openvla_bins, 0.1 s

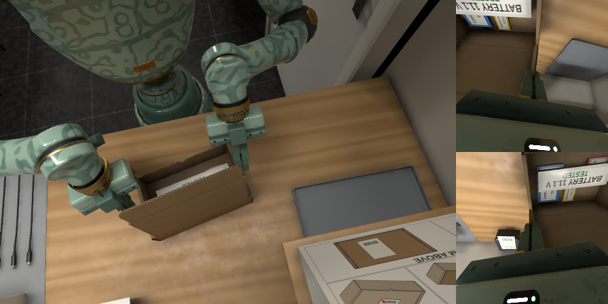R -211 117 592, 18 56 81, 87 -47 13, 2. L 31 27 607, 17 83 53, 98 -20 -1, 3. Base. Camera 1578, -6 -33 -94

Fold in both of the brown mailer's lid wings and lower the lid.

129 126 130 126 133 137 0 126 128 129 118 126 116 0 128 128 128
